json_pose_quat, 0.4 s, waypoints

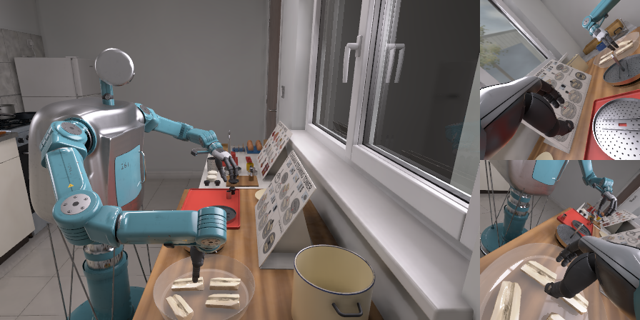R 479 -342 67, -16 0 -99, -17 99 3, 50, tips 15 15 124, 21 79 125, 4 79 125. L 500 139 151, 30 -31 -90, -62 65 -44, 40, tips 15 -20 124, 21 -74 125, 4 -75 125. Base. Camera 659 -997 573, -9 95 -29, 100 10 1
{"right": {"position": [0.479, -0.342, 0.067], "rotation": [0.082, 0.086, -0.993, -0.006], "gripper": 0.050, "thumb": [0.015, 0.015, 0.124], "index": [0.021, 0.079, 0.125], "middle": [0.004, 0.079, 0.125]}, "left": {"position": [0.500, 0.139, 0.151], "rotation": [0.084, -0.365, 0.904, -0.207], "gripper": 0.040, "thumb": [0.015, -0.020, 0.124], "index": [0.021, -0.074, 0.125], "middle": [0.004, -0.075, 0.125]}, "base": [0.000, 0.000, 0.000]}

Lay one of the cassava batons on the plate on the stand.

{"right": {"position": [0.472, -0.342, 0.023]}}
